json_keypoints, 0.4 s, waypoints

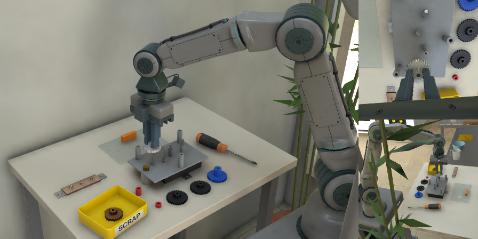R 442 282 962, 0 1 -100, -99 -15 0, 15. Camera -422 875 1617, 68 -54 -49, -61 -79 2
{"arm": {"points": [442.4, 280.8, 1081.9, 459.4, 284.2, 961.8, 424.3, 279.0, 962.0]}}

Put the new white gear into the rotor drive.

{"arm": {"points": [442.4, 280.5, 1073.9, 452.0, 282.8, 953.9, 431.8, 279.8, 954.0]}}
